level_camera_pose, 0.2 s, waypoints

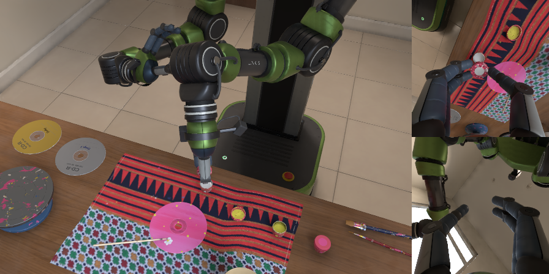R -68 498 777, 71 -70 -3, -32 -36 88, 42, tips 0 -30 145, 12 29 147, -12 29 147. L 1 622 485, 3 100 3, 8 3 -100, 26, tips 0 21 145, 12 -22 146, -12 -21 146. Camera 702, 1 73 68, 100 -1 0
R483624444571430497468464588042t500500500i500500500m500500500 L500656371503600503508503400026t500500500i500500500m500500500

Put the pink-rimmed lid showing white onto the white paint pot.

R482626446566425497465466587042i500499500 L500656371503600503508503400010t500496499i500503499m500504499
